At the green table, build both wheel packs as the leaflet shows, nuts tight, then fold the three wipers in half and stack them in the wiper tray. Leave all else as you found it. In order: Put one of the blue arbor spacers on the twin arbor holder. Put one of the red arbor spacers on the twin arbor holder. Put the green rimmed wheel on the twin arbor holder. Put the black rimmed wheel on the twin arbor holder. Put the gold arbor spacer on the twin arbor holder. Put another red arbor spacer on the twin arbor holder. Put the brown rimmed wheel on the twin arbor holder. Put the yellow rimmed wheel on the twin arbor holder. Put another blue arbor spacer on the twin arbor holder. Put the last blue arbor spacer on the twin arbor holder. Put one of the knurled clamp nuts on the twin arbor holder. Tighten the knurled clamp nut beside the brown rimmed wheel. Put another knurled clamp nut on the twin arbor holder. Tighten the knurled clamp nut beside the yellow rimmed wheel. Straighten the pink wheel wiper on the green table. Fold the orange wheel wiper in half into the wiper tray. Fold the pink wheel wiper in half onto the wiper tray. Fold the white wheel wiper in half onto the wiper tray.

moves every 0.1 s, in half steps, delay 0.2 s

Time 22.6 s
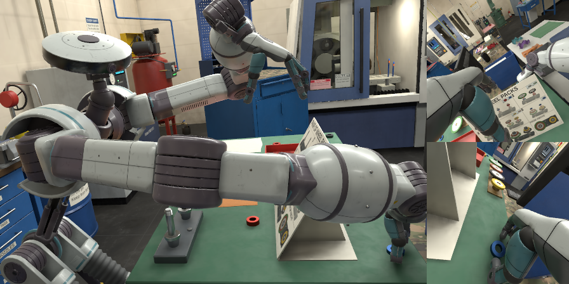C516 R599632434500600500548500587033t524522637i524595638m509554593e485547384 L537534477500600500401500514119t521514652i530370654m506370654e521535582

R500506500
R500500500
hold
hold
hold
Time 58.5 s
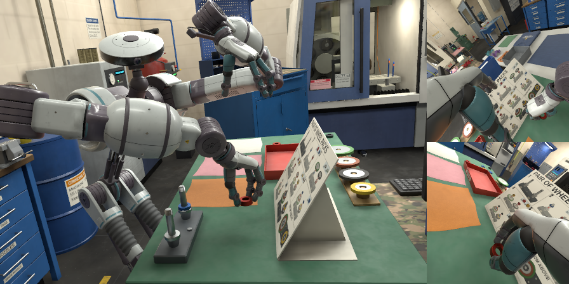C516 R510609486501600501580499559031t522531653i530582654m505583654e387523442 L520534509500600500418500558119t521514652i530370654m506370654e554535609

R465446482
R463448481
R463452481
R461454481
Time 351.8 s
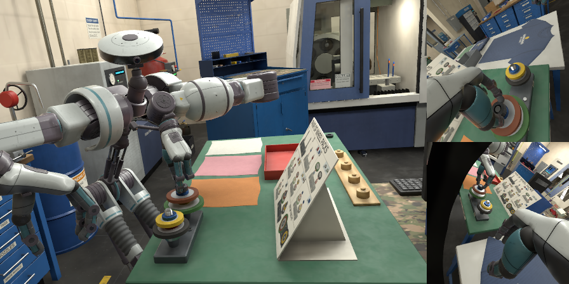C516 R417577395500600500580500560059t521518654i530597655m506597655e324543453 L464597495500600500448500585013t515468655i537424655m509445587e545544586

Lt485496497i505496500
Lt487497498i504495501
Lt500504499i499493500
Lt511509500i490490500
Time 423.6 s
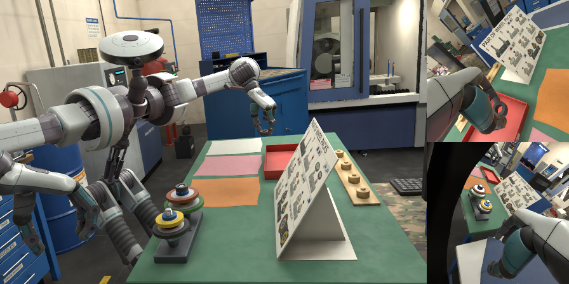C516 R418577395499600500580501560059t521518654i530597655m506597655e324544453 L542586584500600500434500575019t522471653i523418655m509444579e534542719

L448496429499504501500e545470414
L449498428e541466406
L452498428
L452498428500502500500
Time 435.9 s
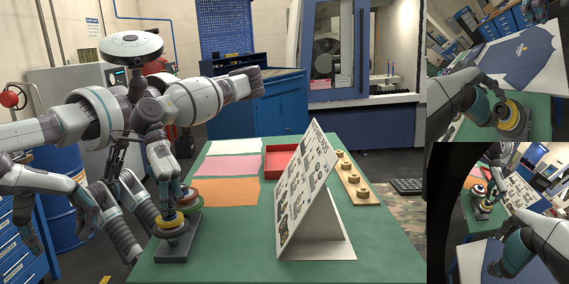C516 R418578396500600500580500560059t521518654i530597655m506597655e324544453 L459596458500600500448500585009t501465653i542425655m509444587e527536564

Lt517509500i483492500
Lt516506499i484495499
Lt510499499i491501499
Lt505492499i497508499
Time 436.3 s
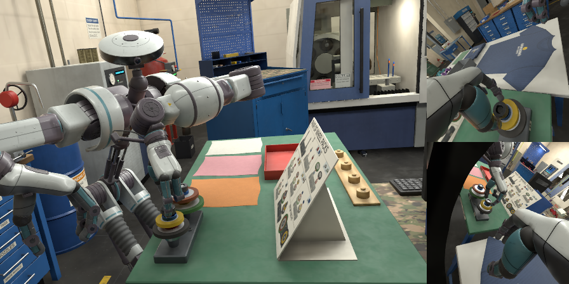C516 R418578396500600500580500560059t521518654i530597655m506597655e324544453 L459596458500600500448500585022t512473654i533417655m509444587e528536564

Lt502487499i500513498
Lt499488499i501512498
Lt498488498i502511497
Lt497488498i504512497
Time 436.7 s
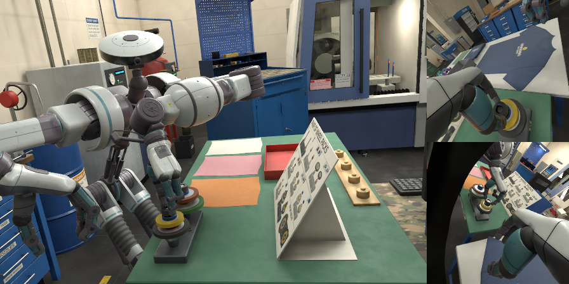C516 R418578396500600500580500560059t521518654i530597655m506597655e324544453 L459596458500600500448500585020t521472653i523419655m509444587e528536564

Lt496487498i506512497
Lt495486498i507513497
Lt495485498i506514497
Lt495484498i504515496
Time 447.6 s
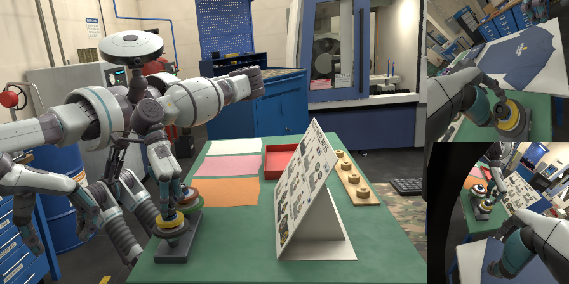C516 R418578396500600500580500560059t521518654i530597655m506597655e324544453 L460597458500600500448500585010t501465653i543425655m509444587e528536564

Lt518508500i483493500
Lt513502499i488499499
Lt507495499i495506499
Lt502488498i499512498
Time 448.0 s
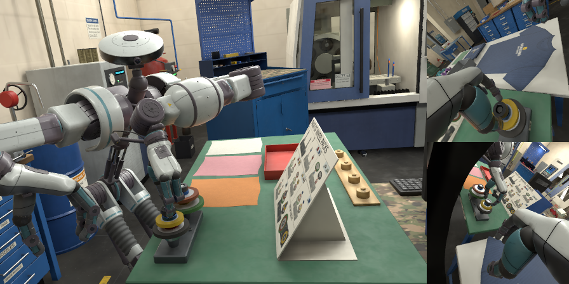C516 R418578396500600500580500560059t521518654i530597655m506597655e324544453 L459597458500600500448500585024t515474654i529415655m509444587e528536564

Lt502487498i501513498
Lt498488498i502512497
Lt497488498i503512497
Lt496487498i505512497
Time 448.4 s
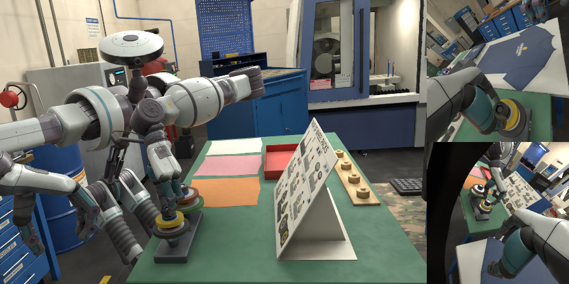C516 R418578396500600500580500560059t521518654i530597655m506597655e324544453 L459597458500600500448500585020t521472653i523419655m509444587e528536564

Lt495486498i506512497
Lt495485499i506513497
Lt495484499i505514497
Lt497484499i504515497
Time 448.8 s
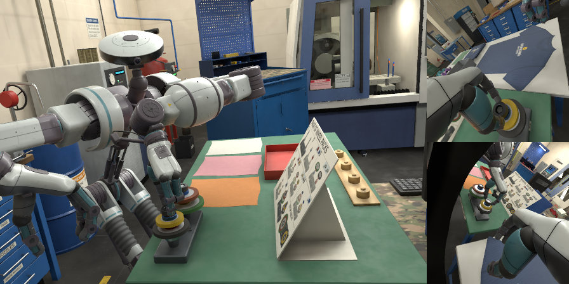C516 R418578395500600500580500560059t521518654i530597655m506597655e324544453 L459597458500600500448500585018t515471653i529420655m509444587e528536564

Lt499484499i502515497
Li500514496
Lt496499500i503501500
Lt495502500i504498500
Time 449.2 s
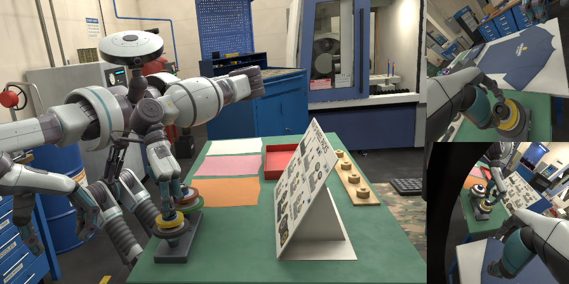C516 R418578396500600500580500560059t521518654i530597655m506597655e324544453 L459596458500600500448500585010t505465654i539425655m509444587e528536564

Lt497504500i502496500
Lt504507500i496493500
Lt513509500i488491500
Lt518509500i483492500
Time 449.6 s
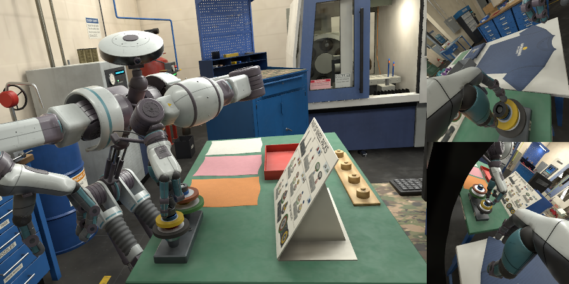C516 R418578395500600500580500560059t521518654i530597655m506597655e324544453 L460597458500600500448500585011t500466654i544424655m509444587e528536564

Lt515505499i486497499
Lt509498499i492503499
Lt504490498i498510498
Lt502487498i500513498
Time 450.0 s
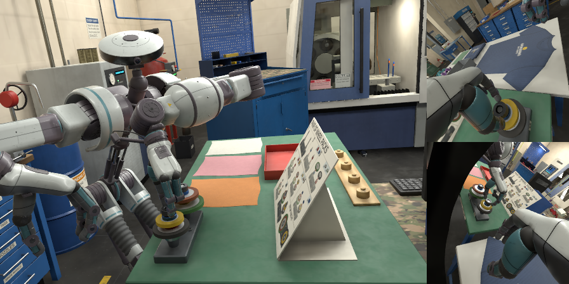C516 R418578396500600500580500560059t521518654i530597655m506597655e324544453 L459597458500600500448500585025t518475654i526415655m509444587e528536564

Lt499488498i502512498
Lt498488498
Lt496487498i504512497
Lt495487498i505512497
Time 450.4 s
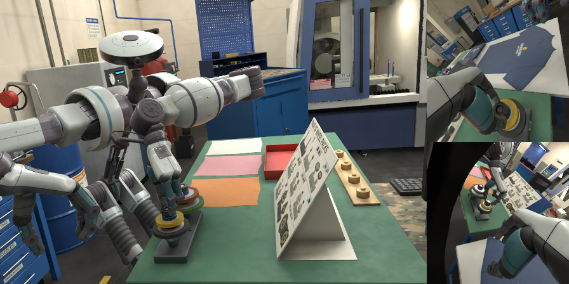C516 R418578396500600500580500560059t521518654i530597655m506597655e324544453 L459597458500600500448500585020t521472653i523419655m509444587e528536564

Lt494486499i506513497
Lt494484499i506514497
Lt495483498i505515496
Lt497483498i503515496
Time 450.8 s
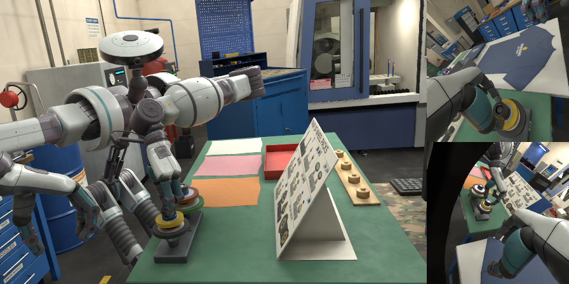C516 R418578396500600500580500560059t521518654i530597655m506597655e324544453 L459597458500600500448500585018t515471653i530420655m509444587e528536564

Lt500484499i501515497
Lt497498500i504503500
L503502500t496501500i504499500
Lt497503500i503497500
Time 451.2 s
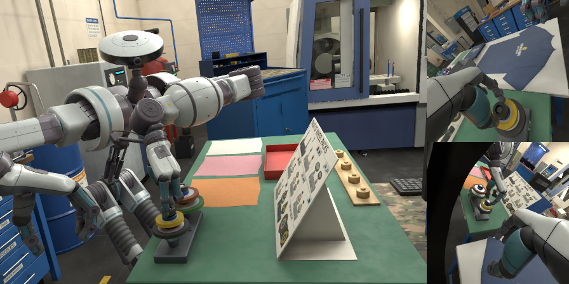C516 R418578396500600500580500560059t521518654i530597655m506597655e324544453 L459596458500600500448500585008t504464653i540426655m509444587e527536564

Lt501505500i498495500
Lt509509500i491492500
Lt517509500i485491500
Lt518507500i484494500
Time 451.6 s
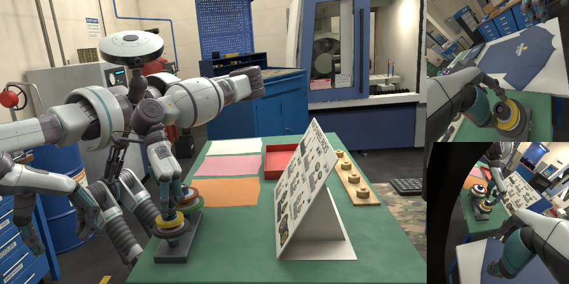C516 R418578395500600500580500560059t521518654i530597655m506597655e324544453 L460597458500600500448500585012t501466653i543423655m509444587e528536564

Lt512501499i490500499
Lt505493499i495508498
Lt502488499i500513498
Lt499487498i501513498
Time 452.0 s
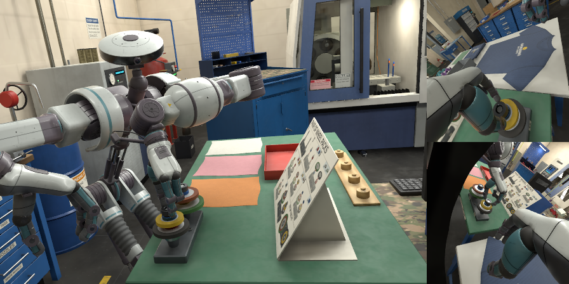C516 R418578396500600500580500560059t521518654i530597655m506597655e324544453 L459597458500600500448500585024t521475653i525415655m509444587e528536564

Lt498488498i502511498
Lt497488498i503511497
Lt496487498i505512497
Lt495486498i506513497
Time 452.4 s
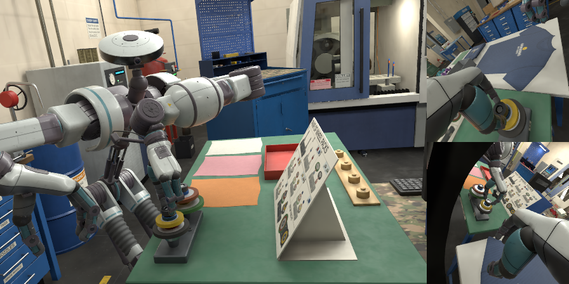C516 R418578396500600500580500560059t521518654i530597655m506597655e324544453 L459597458500600500448500585019t521471653i524419655m509444587e528536564

Lt494485498i506513497
Lt495484498i505514496
Lt496483499i504515497
Li502515497
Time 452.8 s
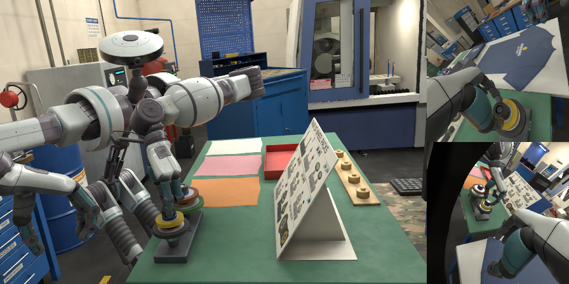C516 R418578396500600500580500560059t521518654i530597655m506597655e324544453 L459597458500600500448500585017t513470653i532421655m509444587e528536564

Lt496496500i504504500
Lt496499500i503501500
Lt495501500i503498500
Lt499503500i501497500
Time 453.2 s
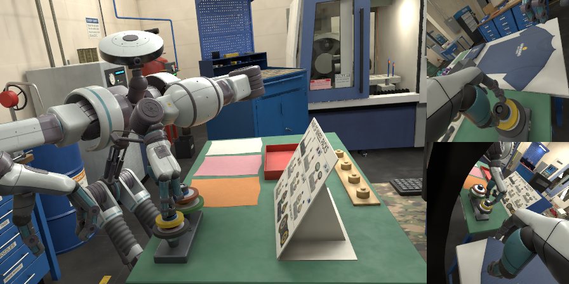C516 R418578396500600500580500560059t521518654i530597655m506597655e324544453 L459596458500600500448500585009t504465654i541426655m509444587e528536564

Lt506507500i494493500
Lt514509500i486491500
Lt518508499i483492499
Lt514504499i487497499
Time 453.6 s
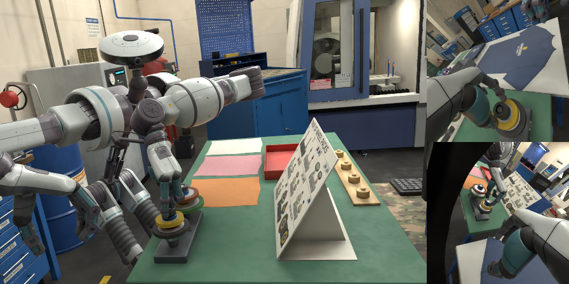C516 R418578395500600500580500560059t521518654i530597655m506597655e324544453 L460597458500600500448500585014t503468654i542422655m509444587e528536564

Lt508497499i494504499
Lt503490499i498511499
Lt502486499i501513498
Lt499488498i502512497
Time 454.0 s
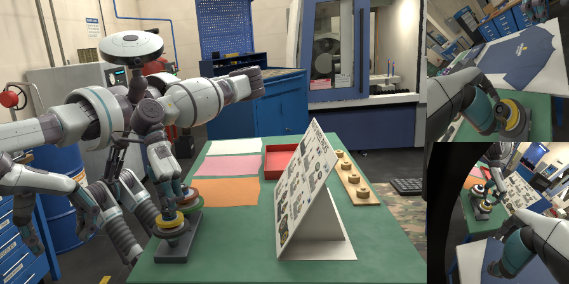C516 R418578396500600500580500560059t521518654i530597655m506597655e324544453 L459597458500600500448500585023t521474653i524416654m509444587e528536564

Lt497488498i503511497
Lt496488498i504512497
Lt495487498i506512497
Lt494486498i506513497
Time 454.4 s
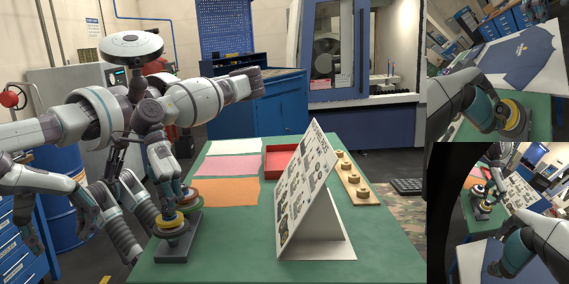C516 R418578396500600500580500560059t521518654i530597655m506597655e324544453 L459597458500600500448500585019t520471653i524419654m509444587e528536564

Lt495485498i506514497
Lt496484499i504515497
Lt498484499i502515497
Lt500485499
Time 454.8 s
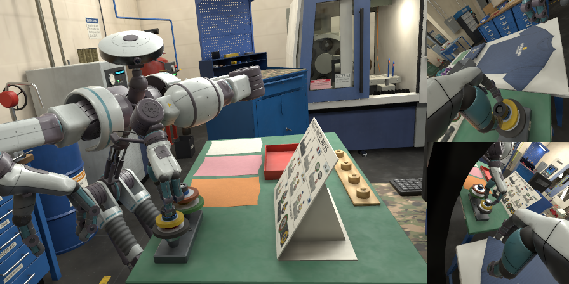C516 R418578396500600500580500560059t521518654i530597655m506597655e324544453 L459597458500600500448500585015t511468653i534422655m509444587e528536564

Lt496498500i503501500
Lt495501500i504498500
Lt497503500
Lt503506500i498494500
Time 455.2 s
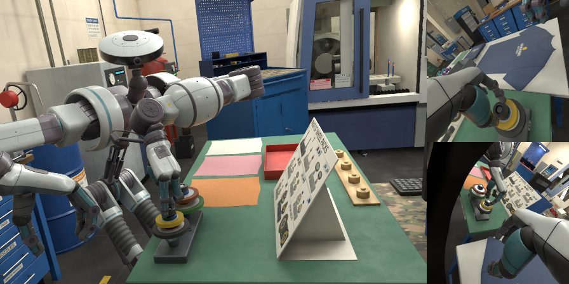C516 R418578396500600500580500560059t521518654i530597655m506597655e324544453 L459596458500600500448500585008t503464653i541426655m509444587e527536564

Lt511509500i490492500
Lt517509500i483491500
Lt516507499i484494499
Lt511500499i491501499
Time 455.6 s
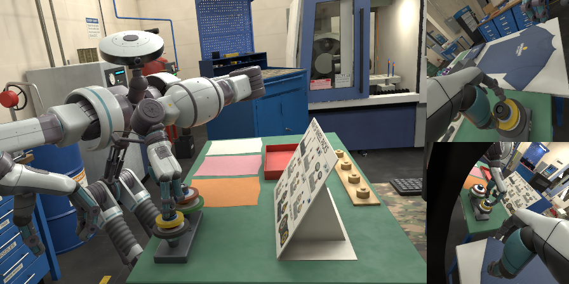C516 R418578396500600500580500560059t521518654i530597655m506597655e324544453 L460597458500600500448500585017t505470654i539420655m509444587e528536564

Lt505492499i497509498
Lt502487499i500514498
Lt499487498i502512498
Lt498488498i503512498
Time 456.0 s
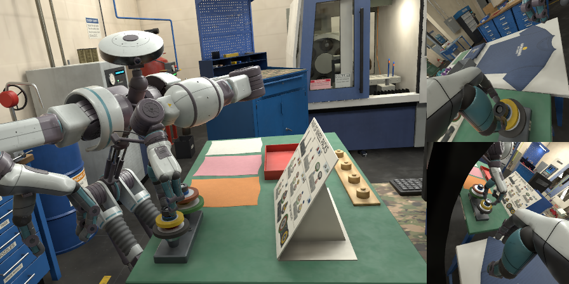C516 R418578396500600500580500560059t521518654i530597655m506597655e324544453 L459597458500600500448500585022t522473653i524418654m509444587e528536564

L500502500t497487498i504512497
Lt496487498i505512497
Lt495486498i506513497
Lt495485498i506514496
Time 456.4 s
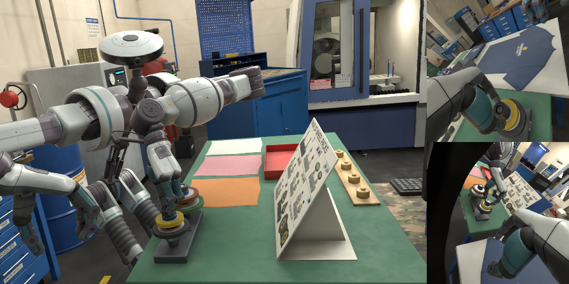C516 R418578396500600500580500560059t521518654i530597655m506597655e324544453 L459597458500600500448500585019t519472653i525419655m509444587e528536564

Lt496484499i505514497
Lt498484499i503515497
Lt499484499
Lt496497500i503503500
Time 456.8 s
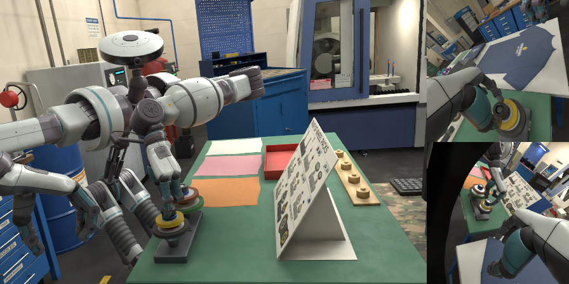C516 R418578396500600500580500560059t521518654i530597655m506597655e324544453 L459597458500600500448500585013t509467653i536423655m509444587e528536564

Lt496501500i504499500
Lt496503500i504498500
Lt500505500i500496499
Lt508508500i493492500
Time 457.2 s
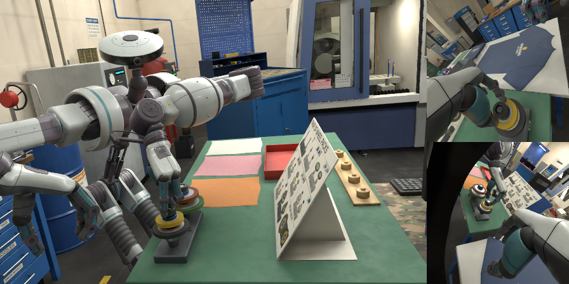C516 R418578396500600500580500560059t521518654i530597655m506597655e324544453 L459597458500600500448500585008t502464653i542426655m509444587e528536564

Lt516509500i485491500
Lt518508500i483493500
Lt513502499i488499499
Lt506495499i494506499
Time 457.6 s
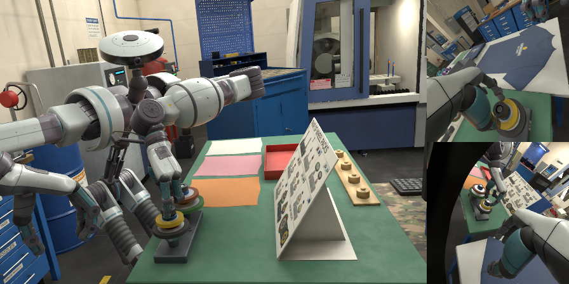C516 R418578396500600500580500560059t521518654i530597655m506597655e324544453 L459597458500600500448500585020t509472654i536417655m509444587e528536564

Lt502488498i499512498
Lt502487498i501513498
Lt498488499i502512498
Lt497488498i503512497
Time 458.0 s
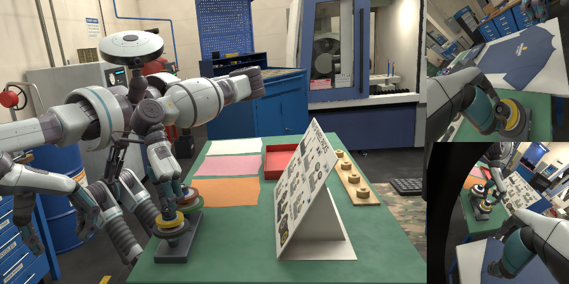C516 R418578396500600500580500560059t521518654i530597655m506597655e324544453 L459597458500600500448500585020t521472653i523418654m509444587e528536564

Lt496487498i505512497
Lt495486498i506513497
Lt494485498i506514496
Lt495484498i506515496
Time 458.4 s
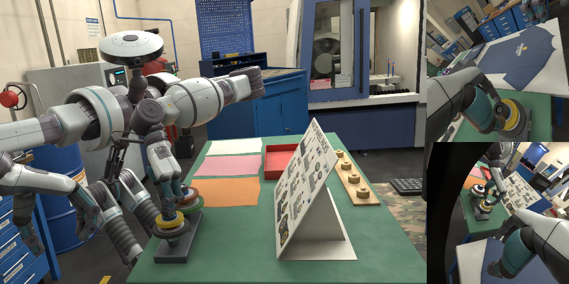C516 R418578396500600500580500560059t521518654i530597655m506597655e324544453 L459597458500600500448500585019t517471653i527419655m509444587e528536564

Lt496483499i504515497
Lt499484499i502515497
Lt501485499i499514497
Lt496499500i503501500
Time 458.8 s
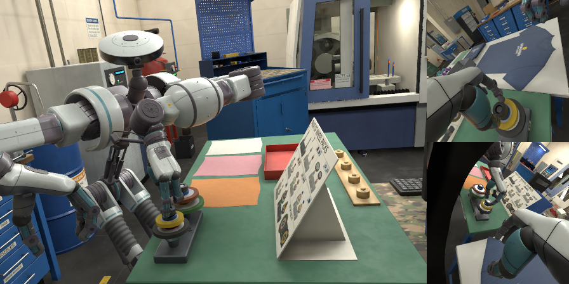C516 R418578396500600500580500560059t521518654i530597655m506597655e324544453 L459597458500600500448500585011t506465653i538424655m509444587e528536564

Lt496503500i504498500
Lt498504500i502496499
Lt504507500i496493500
Lt512509500i488491500
